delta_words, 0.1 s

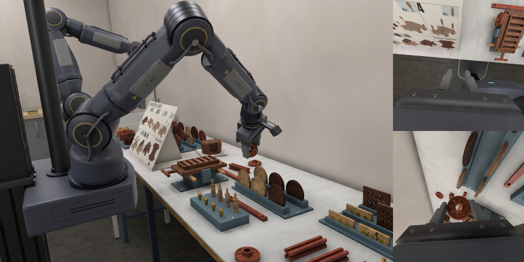R 163 288 1052, 5 82 58, -66 46 -59, 56. L -240 148 1340, 0 100 0, 43 0 -90, 30. Base. Camera 440, -2 20 98, 100 8 0

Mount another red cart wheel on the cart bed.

R left 39 down 24 away 12 tipaway 9 tipleft 5 close 10 L right 0 B500500500
